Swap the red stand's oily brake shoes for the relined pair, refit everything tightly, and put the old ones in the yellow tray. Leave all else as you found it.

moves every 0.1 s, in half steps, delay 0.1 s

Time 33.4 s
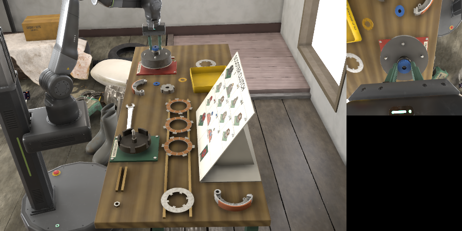C534 R461698694500600500400500493035e386604652

R499492498500418500500
R499492498500396500500
R499492498500390500500
R499492498500390500500
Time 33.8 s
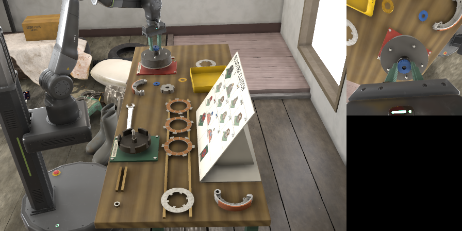C534 R461698694500600500421500439035e386604652

R499492498500388500500
R499492498500388500500
R499492498500390500500
R499492498499390498500
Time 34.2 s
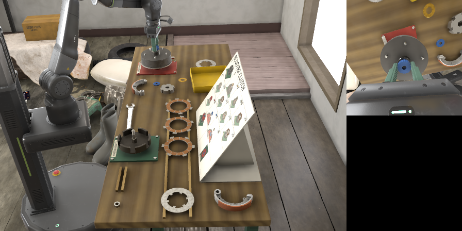C534 R461698694500600500491500400035e386604652

R499492498499388498500
R499492498500388500500
R496496497500388500500
R498502496500414500500
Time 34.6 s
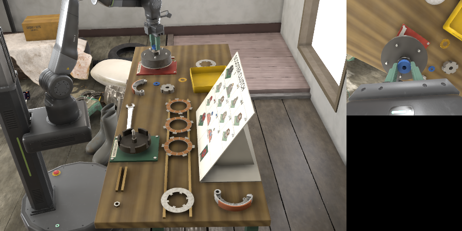C534 R461697694500600500567500426035e386604652

R499500498500458500500
hold
R497498499500498500500
hold
